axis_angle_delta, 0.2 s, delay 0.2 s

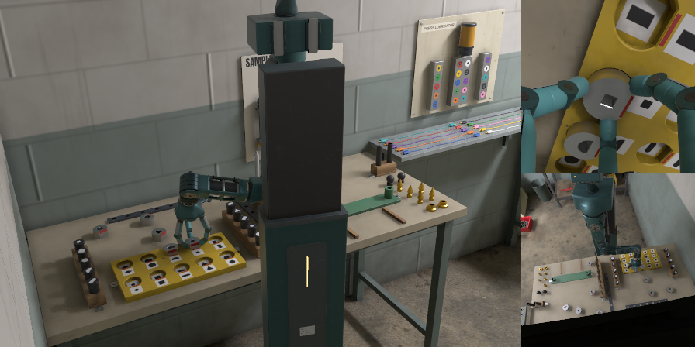R 146 302 41, -1 0 -100, -99 -13 1, 43, tips 0 -29 152, 27 16 152, -25 14 152. Base. Camera -1433 354 990, 89 -16 -42, -19 -98 -3

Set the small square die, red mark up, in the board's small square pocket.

position: 0.0 0.1 -0.2; rotation: 0.98 -0.20 0.08 0.2; gripper: 3.0; thumb: 0.0 0.1 0.0; index: -0.1 0.0 0.0; middle: 0.1 0.0 0.0
base: 0.0 0.0 0.0
